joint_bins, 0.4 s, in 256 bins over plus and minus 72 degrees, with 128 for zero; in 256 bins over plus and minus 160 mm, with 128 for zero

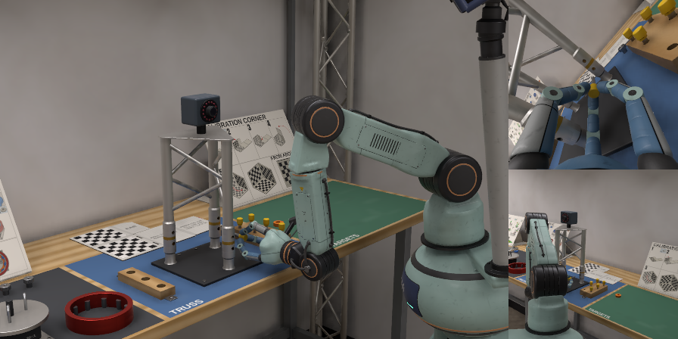R joints -13 52 127 -121 96 -5, 477 -97 64, 70 -71 0, -12 -13 -98, 12, tips 0 -13 146, 13 7 146, -11 7 146. Torso joints 271. Base. Camera 487 1641 698, -2 -97 -25, -100 2 -1

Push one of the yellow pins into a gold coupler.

134 128 121 124 125 123 0 128 128 128 128 128 128 128 128 128 128 128 128 128
